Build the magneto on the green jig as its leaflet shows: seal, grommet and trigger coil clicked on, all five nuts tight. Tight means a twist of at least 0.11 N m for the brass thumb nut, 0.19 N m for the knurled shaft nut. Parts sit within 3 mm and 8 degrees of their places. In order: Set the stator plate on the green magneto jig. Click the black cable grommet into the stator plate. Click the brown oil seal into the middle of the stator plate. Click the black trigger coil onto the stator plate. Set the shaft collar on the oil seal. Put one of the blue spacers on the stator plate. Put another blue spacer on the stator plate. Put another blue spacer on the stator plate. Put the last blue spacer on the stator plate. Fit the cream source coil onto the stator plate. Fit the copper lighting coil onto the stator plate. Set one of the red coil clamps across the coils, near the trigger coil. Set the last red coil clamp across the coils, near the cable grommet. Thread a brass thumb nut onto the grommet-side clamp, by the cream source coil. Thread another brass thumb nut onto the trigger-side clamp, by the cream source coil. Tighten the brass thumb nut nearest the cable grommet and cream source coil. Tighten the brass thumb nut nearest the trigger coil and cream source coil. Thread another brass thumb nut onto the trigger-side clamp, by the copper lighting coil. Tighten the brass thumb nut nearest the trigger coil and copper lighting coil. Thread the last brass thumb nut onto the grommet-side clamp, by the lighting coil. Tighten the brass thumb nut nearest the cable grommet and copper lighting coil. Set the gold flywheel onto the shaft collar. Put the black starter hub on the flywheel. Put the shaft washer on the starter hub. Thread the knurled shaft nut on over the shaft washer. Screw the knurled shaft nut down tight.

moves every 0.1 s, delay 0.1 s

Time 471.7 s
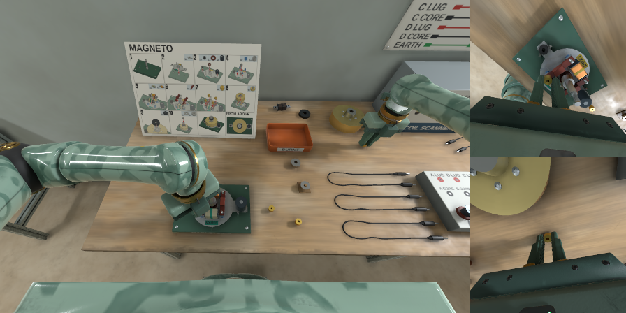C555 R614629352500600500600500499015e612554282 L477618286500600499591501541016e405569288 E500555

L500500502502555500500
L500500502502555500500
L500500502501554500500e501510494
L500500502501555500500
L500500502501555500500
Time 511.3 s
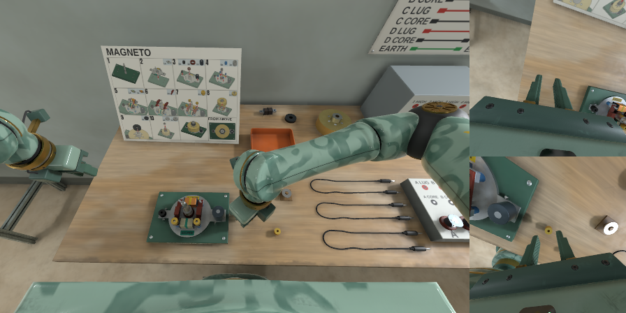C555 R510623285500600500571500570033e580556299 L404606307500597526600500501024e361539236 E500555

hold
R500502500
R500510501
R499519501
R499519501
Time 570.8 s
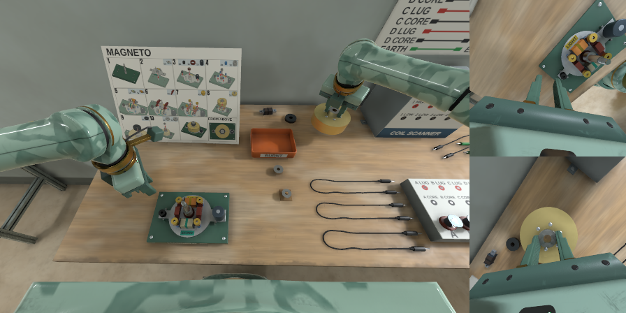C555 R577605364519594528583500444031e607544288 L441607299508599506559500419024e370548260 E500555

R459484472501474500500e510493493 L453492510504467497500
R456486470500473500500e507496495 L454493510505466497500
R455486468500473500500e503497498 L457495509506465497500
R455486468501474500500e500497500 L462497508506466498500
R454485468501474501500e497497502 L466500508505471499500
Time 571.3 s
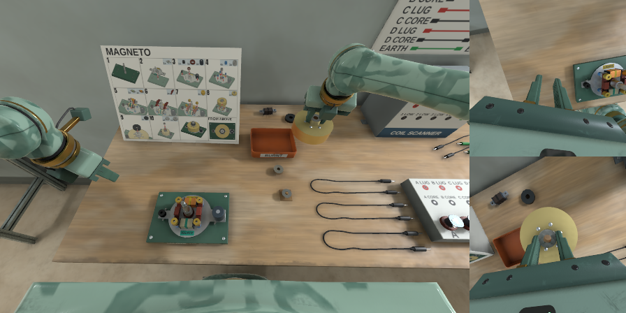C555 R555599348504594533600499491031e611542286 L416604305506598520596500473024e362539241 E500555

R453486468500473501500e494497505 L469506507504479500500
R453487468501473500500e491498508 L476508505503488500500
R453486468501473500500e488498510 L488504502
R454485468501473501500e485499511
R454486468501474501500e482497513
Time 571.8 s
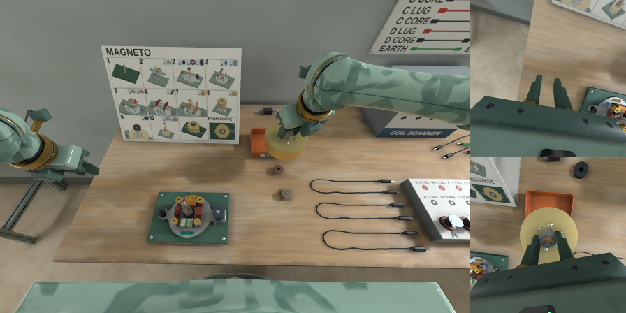C555 R530595330487594530591500541031e605542290 L404606308500597526600499500024e361537236 E500555

R454487467501473501500e479497514
R454487468500474501500e475498515
R454487468500474501500e471498516 L500499499
R455487468501474501500e469498515
R455487468501473501500e466498514
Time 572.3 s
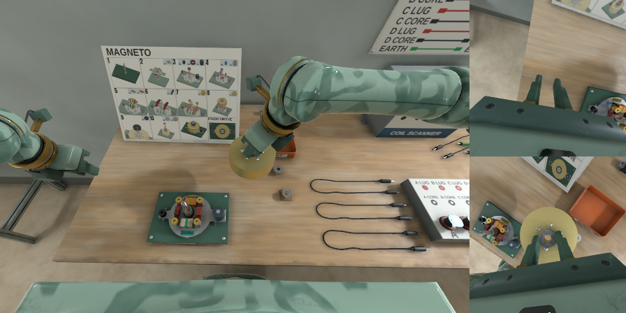C555 R505590312473594520559500581031e590541298 L404606308500597526600500500024e361537236 E500555

R457488468500474500500e464499513
R459489470500474501500e463500511
R462490473501474501500e466501508
R467491476501474501500e468503505
R471493478500475501500e471505503
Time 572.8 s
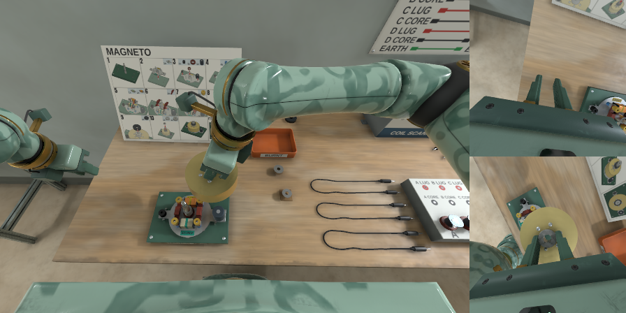C555 R482586296467594504511500599031e570542304 L404606308500597526600500500024e361537236 E500555

R473498480500479501500e472507502
R472503480500484501500e470508501
R479510484500491501500e478510499
R491516492e491513497
R500518498500500500500e500515497
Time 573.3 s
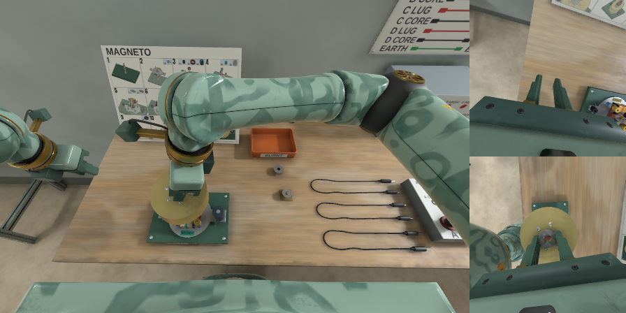C555 R468590286467594494480500598031e558548304 L404606308500597526600500500024e362537236 E500555

R503518500e502515497
R502513500e503511497
R501504500e502503499
Re501499500
hold
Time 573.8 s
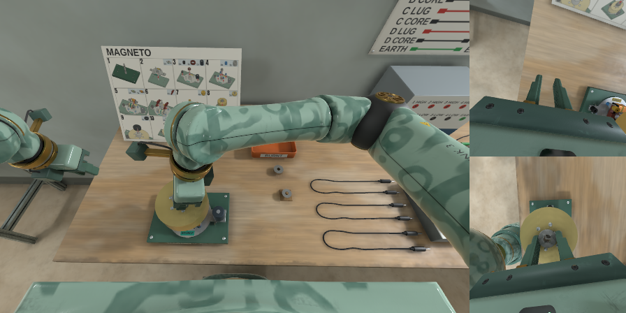C555 R468598286467594494481500598031e558554302 L404606308500597526600500500024e362537237 E500555

hold
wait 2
R501496499500500501500 L501499499
hold
L501499499
hold
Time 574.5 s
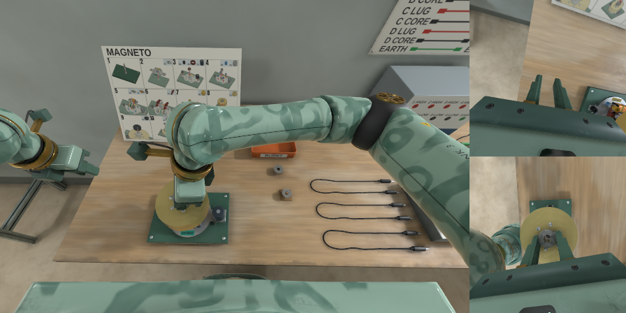C555 R468598286467594494481500598031e558554302 L404606308500597526600500500024e361537237 E500555

hold
R501498499500493501500
R502500499500486501500
R502502500500487500500
R501503500500492500500
R500507500
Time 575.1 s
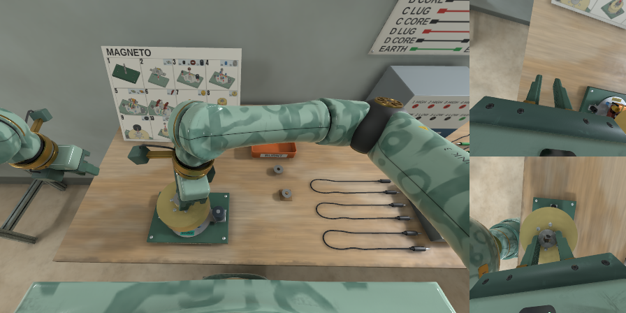C555 R469600286468594488464500593031e558557301 L404606308500597526600500500024e361538237 E500555

R500511499
R501511499
R501508499
R501503499
hold
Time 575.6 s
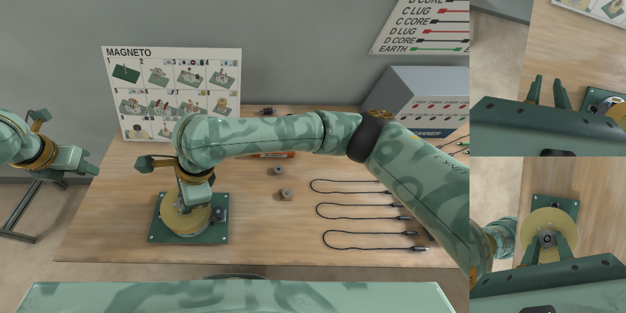C555 R469607286468594487463500593031e558561300 L404606308500597526600500500024e362538237 E500555

hold
hold
R502505500
R502514500
R502514500
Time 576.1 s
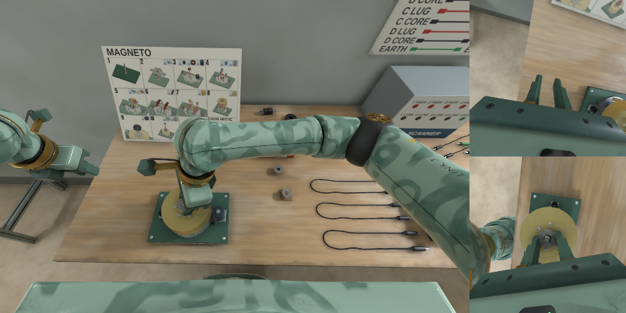C555 R469611286468594487463500593031e559564299 L404606308500597526600500500024e362538237 E500555

R502507500
R502501500
hold
hold
R501503500500499499515
hold
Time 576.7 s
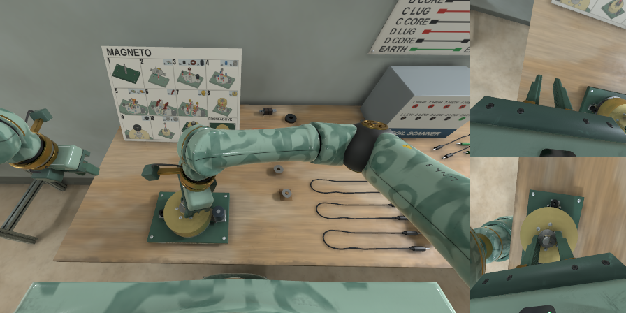C555 R468613286468594487463500593034e558566298 L404606308500597526600500500024e362538237 E500555

R501501499500500500500
hold
R500490499
R500474500
R505466506500502500500
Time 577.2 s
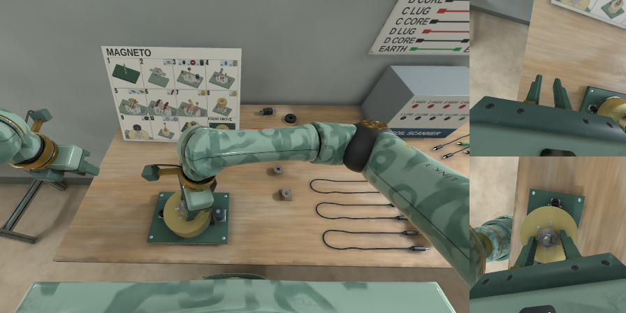C555 R469610286468594487463500593046e558562300 L404606308500597526600500500024e361538237 E500555

R514469516500507500500
R523479525500514501515
R530491532500522501500
R533501537499526501500
R534505539500525501500
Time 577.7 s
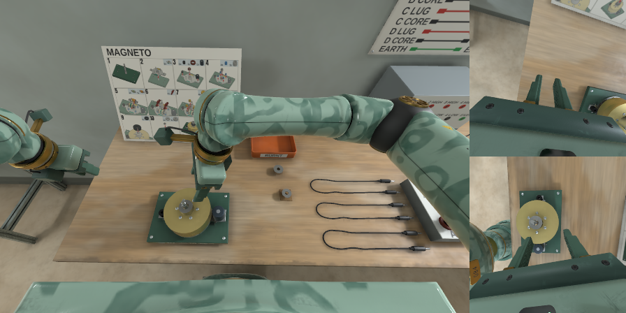C555 R480599299465594496489500599061e574555301 L404606308500597526600500500024e361538237 E500555

R535507540500524501500
R536507540500522501500
R537508540500521500500
R537509541501521500500
R536508541501521500500
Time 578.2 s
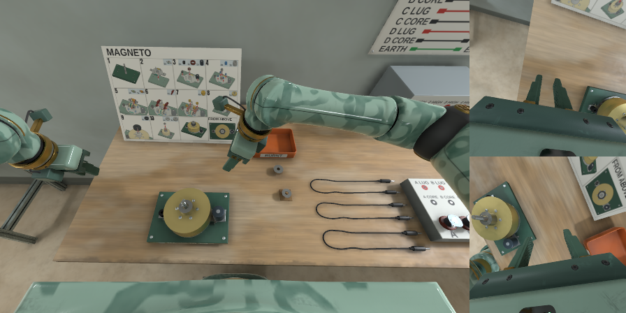C555 R499603322465593511532501595061e590556296 L404606308500597526600500500024e361538237 E500555

R536508540501521500500
R536508539501521501500
R536508540501521501500
R537508541502521500500
R536508541502521500500
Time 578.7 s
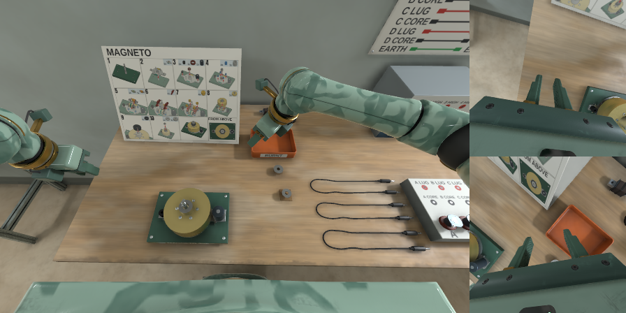C555 R519608345471592525567501574061e597557292 L404606308500597526600500500024e361538237 E500555

R536508540501521500500
R536508541501521500500
R536508541502522500500
R536509540502524500500
R534511539502525500500
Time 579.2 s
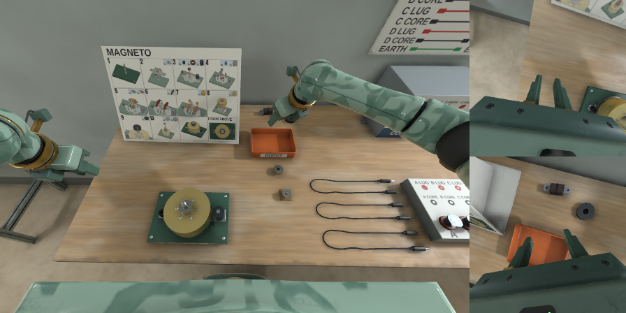C555 R540613368484592536592500540061e595557293 L404606308500597526600500500024e361538237 E500555

R532512537502526500500
R528516532502523500500
R522522527502517499500
R514519517502510499500
R505509507
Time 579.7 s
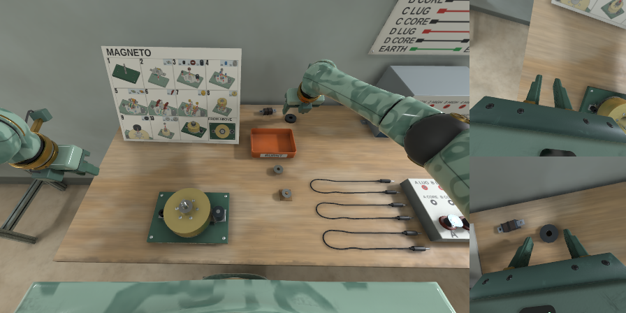C555 R555623386500591541600500501061e582560297 L404606308500597526600500500024e361538237 E500555

hold
hold
R499499500500500500500
hold
hold
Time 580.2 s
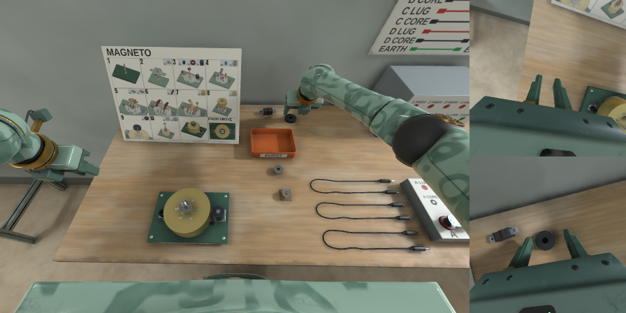C555 R556624387501591542600500499061e581560297 L404606308500597526600500500024e361538237 E500555

R495510497
R491519496
R494516498
R498509499
R500503499
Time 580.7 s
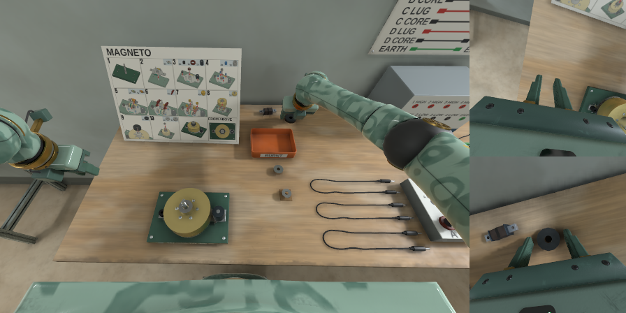C555 R553631386501591542600500499061e579563297 L404606308500597526600500500024e361538237 E500555

R501501499500500500460
R500501499500500500460
R500501499500500500460
R500501500500500500490
R500501500500500500490
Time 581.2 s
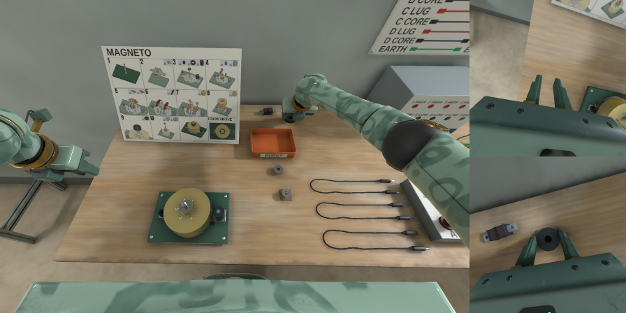C555 R553631386500591542600500499044e579563297 L404606308500597526600500500024e361538237 E500555

R501501500500500500490
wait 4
R497483496500496500500
R492466490500492500500
R485463482500489500500
R478472474499486500500e524489495
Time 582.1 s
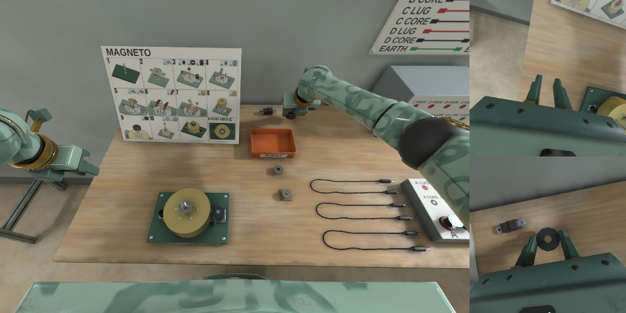C555 R550620381496590543600500510044e587560295 L404606308500597526600500500024e361538237 E500555

R474479471499484500500e521491494
R472484469499482500500
R469486465499481501500
R466487461499482501500
R464489459500483500500
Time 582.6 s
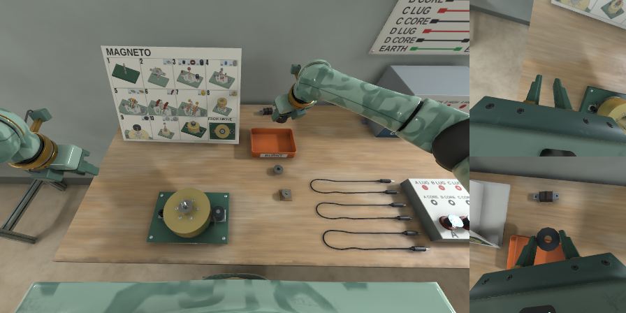C555 R534611363483591539591500541044e596557292 L404606308500597526600500500024e361537237 E500555

R464491459500483500500
R464491458499482500500
R463490457499482500500
R462490457499483501500
R463490458499483500500
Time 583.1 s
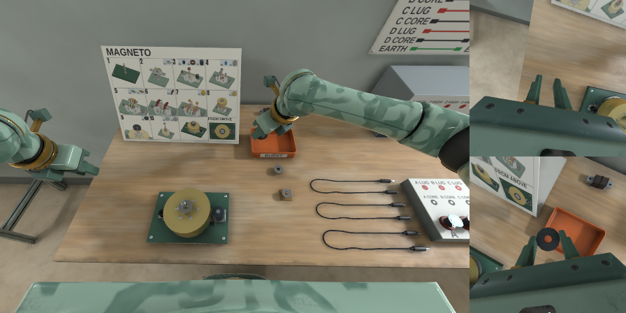C555 R514606340471591531573500568044e596557292 L404606308500597526600500500024e361537237 E500555

R463490458500483500500
R463490458500483500500
R464490458499483500500
R464490459499483500500
R463490458500483501500
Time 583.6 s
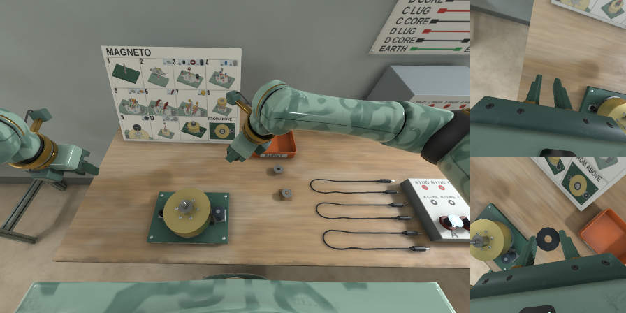C555 R494601317463591520547500588044e586556297 L404606308500597526600500500024e361537237 E500555

R465491459500483501500
R466492461500482500500
R468493463499482500500
R472494467499482500500
R476497471500483501500
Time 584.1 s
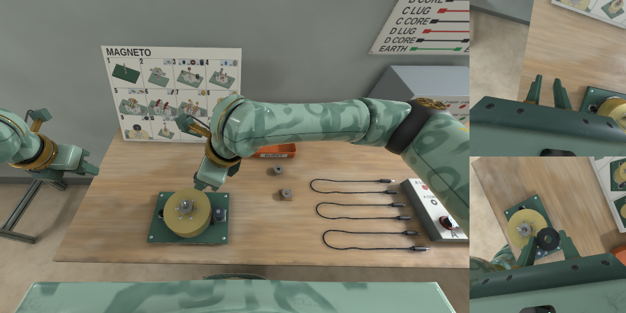C555 R476597296459591506515500599044e571555301 L404606308500597526600500500024e362537237 E500555

R477503473500487501500
R479507475500492500500
R487505485500496500500
hold
R501499499
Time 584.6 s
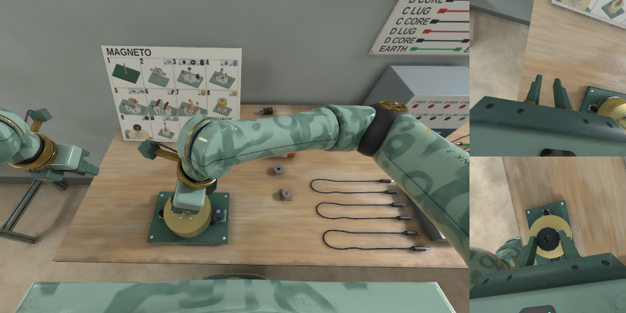C555 R468600286458591500501500600044e561557301 L404606308500597526600500500024e362537237 E500555

hold
hold
R500503500
R501507500
R502510499
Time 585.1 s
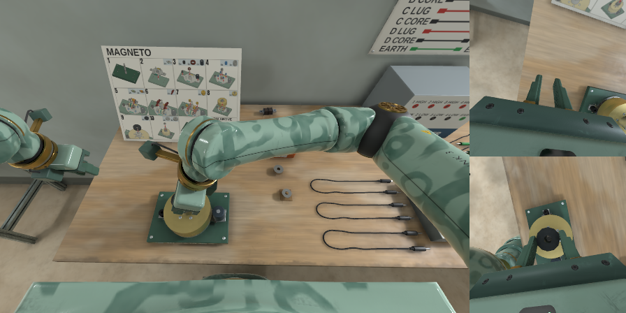C555 R468601286458591500501500600044e562559301 L404606308500597526600500500024e361537237 E500555

R501512499
R500511499
R500509500
R500508500
R500508500
